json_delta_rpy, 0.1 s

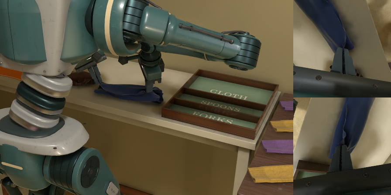R 352 -163 59, 33 15 -93, 73 59 35, 2. L 354 31 51, 29 -19 -94, -65 68 -34, 2. Base. Camera -886 -650 719, 82 33 -46, 38 -93 1

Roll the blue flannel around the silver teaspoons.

{"right": {"position": {"x": -1.7, "y": 0.7, "z": -1.2}, "rotation": {"roll": -1.9, "pitch": -1.6, "yaw": 0.9}, "grip": 0.04}, "left": {"position": {"x": -1.8, "y": 0.0, "z": -1.8}, "rotation": {"roll": 1.3, "pitch": -1.7, "yaw": -1.1}, "grip": 0.04}}
